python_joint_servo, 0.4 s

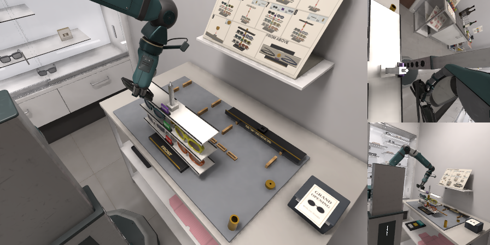R joints 102 26 95 89 127, -7 -411 302, 49 -1 -87, -48 83 -28, 4, tips 15 37 124, 21 58 125, 4 52 125. Torso joints 719. Base. Camera -515 -158 712, 54 -44 -71, -66 -75 -3
arm.servo_j([1.776, 0.451, 1.660, 1.556, 2.213])
arm.gripper.move(0.004)
arm.move_thumb(0.015, 0.037, 0.124)
arm.move_index(0.021, 0.058, 0.125)
arm.move_middle(0.004, 0.052, 0.125)
torso.move(0.719)
base.move(0.000, 0.000, 0.000)

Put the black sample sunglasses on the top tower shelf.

arm.servo_j([1.720, 0.629, 1.426, 1.723, 2.477])
arm.gripper.move(0.000)
arm.move_thumb(0.014, 0.042, 0.123)
arm.move_index(0.021, 0.057, 0.124)
arm.move_middle(0.005, 0.048, 0.123)
